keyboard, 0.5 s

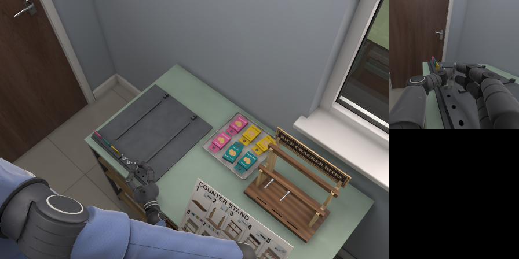R -320 1529 771, -37 0 93, 92 -12 37, 4, tips 0 -14 176, 15 13 178, -15 12 178. Base. Camera 1620, -4 85 53, 100 4 0

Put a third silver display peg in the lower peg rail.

> d74 r77 s31 k4 q5 l16 x4
